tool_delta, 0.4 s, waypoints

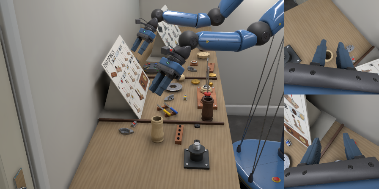R -51 642 1832, -53 74 -40, -59 1 81, 54. L 30 570 1175, -58 71 -41, -59 0 81, 27. Base. Camera 1614, -2 45 89, 100 4 0

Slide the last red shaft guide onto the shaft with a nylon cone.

R503571507485506514500 L500500500501500501500 B500499500
